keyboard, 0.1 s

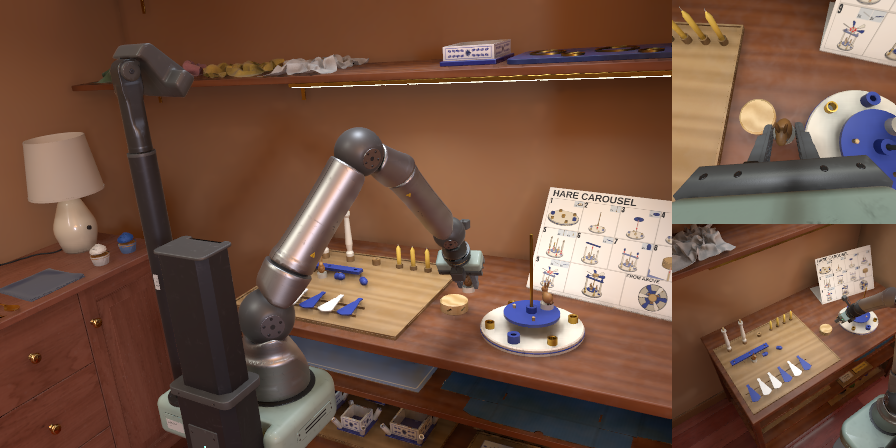R 278 710 1533, 27 83 49, 91 -5 -41, 31. Camera 1594, -3 32 95, 100 10 0

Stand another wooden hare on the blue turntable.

> d19 r1 s13 i1 e2 x10
